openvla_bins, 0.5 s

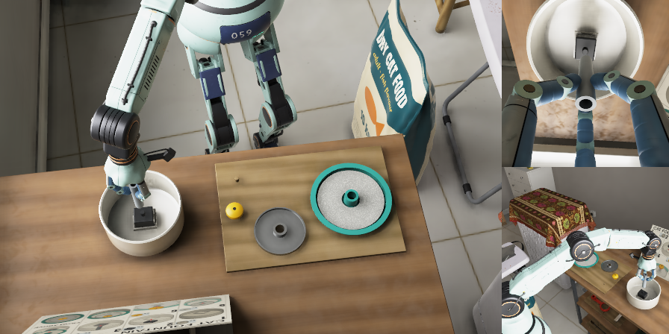R -255 47 1651, 1 49 87, -31 83 -47, 13, tips 0 -14 146, 13 8 146, -13 7 146. Base. Camera 1622, -1 -50 -87

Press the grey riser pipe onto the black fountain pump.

129 139 150 127 127 128 24 128 128 128 128 128 128 128 128 128 128 128 128
